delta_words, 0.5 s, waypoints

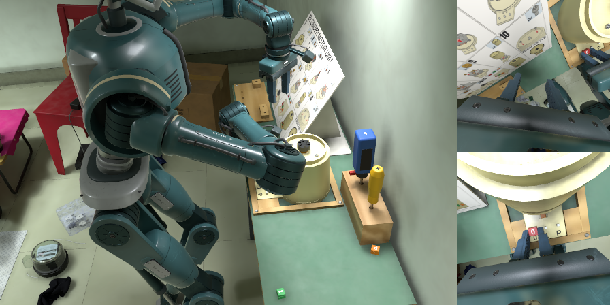R 26 897 1001, 30 95 1, 7 -1 -100, 17. L 88 754 1177, 0 100 0, -66 0 -75, 50. Base. Camera 1734, -4 63 77, 100 7 0

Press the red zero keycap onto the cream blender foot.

R down 5 tipaway 0 close 17 L tipaway 0 B500500500
